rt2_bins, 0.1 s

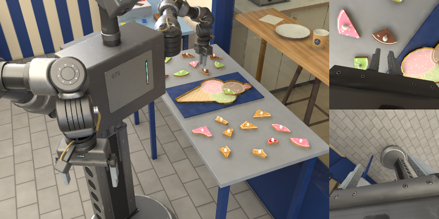R 410 -380 1286, 0 0 -100, -77 -64 0, 110. L -130 748 923, 0 0 -100, 98 -20 0, 20. Base. Camera 957 -664 1945, -56 56 -61, 72 69 -3

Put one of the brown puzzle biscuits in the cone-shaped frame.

0 128 128 128 128 128 128 0 128 128 128 128 128 128 210 128 128 128
